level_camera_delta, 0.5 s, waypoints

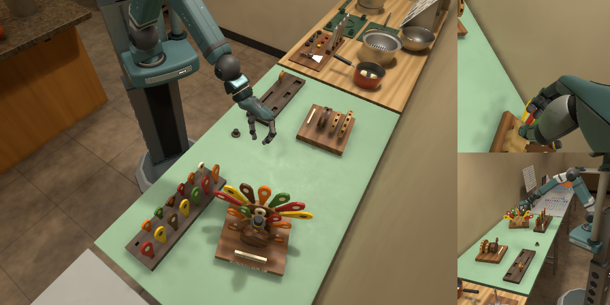R 107 668 567, 0 94 -35, 87 -17 -46, 23, tips 15 28 125, 21 66 125, 4 66 126. Base. Camera 920, 1 80 60, 100 -1 0

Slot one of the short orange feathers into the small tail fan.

R330524405474509520501t500500500i500500500m500500500 B500500500
